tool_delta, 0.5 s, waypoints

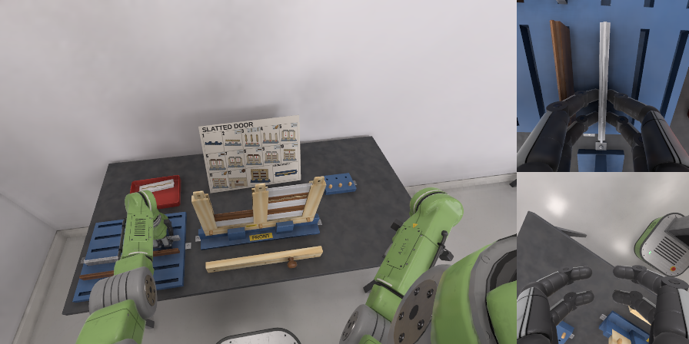R 417 717 258, 11 99 -4, -72 6 -69, 25, tips 18 -20 131, 18 20 131, -18 20 130, -18 -20 131. L -351 878 371, 0 100 0, -15 0 99, 5, tips 18 10 147, 18 -11 147, -18 -11 147, -18 10 147. Base. Head -9 52. Camera 1635, 0 78 62, 100 0 0

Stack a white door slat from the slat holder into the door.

R500500500500500500499t500500499i500500500m500499500r500500500 L500500486500500500495t500484492i500523488m500522488r500479488 B500500500
